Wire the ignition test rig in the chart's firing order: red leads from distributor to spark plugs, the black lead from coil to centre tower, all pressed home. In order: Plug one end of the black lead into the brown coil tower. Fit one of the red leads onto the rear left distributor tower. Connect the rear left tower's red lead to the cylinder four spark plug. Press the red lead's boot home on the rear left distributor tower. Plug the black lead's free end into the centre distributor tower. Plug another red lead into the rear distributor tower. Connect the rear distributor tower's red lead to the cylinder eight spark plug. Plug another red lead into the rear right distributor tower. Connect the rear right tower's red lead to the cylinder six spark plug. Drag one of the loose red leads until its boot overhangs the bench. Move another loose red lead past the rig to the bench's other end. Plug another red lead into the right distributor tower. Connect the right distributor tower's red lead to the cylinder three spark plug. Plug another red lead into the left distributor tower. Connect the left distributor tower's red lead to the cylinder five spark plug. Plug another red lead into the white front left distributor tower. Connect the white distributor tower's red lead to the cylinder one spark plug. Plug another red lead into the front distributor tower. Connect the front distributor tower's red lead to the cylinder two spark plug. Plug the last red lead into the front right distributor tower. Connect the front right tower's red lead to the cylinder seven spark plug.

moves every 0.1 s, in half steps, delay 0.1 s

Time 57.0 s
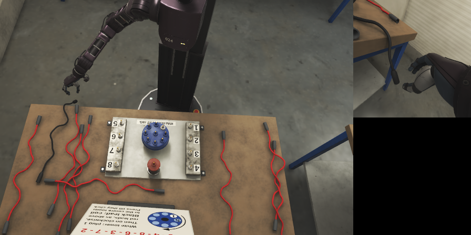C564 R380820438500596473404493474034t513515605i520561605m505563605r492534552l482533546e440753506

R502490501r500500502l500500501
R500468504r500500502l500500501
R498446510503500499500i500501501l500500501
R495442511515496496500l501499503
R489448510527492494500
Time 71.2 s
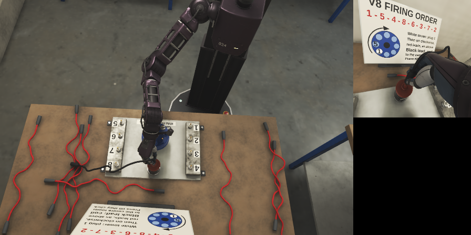C564 R496765329532592477442500419010t509530605i519552608m503551609r492534555l482532550e492735425

hold
hold
hold
R505512504496498505500e495506511
R506526507490498507500e496516518
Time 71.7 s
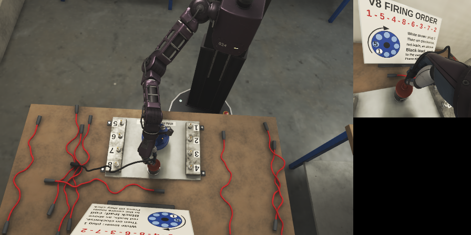C564 R496766328532592477442500419010t509530605i519552608m503551609r492534555l482532550e492736426

R506530507492500507500e501518518
R506520505494500504500
R505512502
R504506502499500502500
R502502501
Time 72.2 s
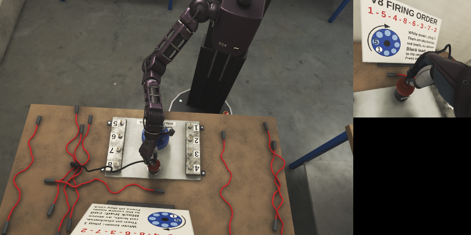C564 R496771329528592472442493419010t509530605i519552608m503552609r492534555l482532550e492739428

R503502499
hold
hold
Rt501507499
Rt502510499
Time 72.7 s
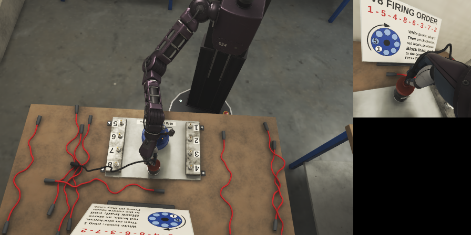C564 R496771329528592473442493419010t509530604i519552608m503552609r492534555l482532550e492739428

Rt504514498
Rt506522494
R504500502t506528490i499491497
Rt505528489m501489495
hold
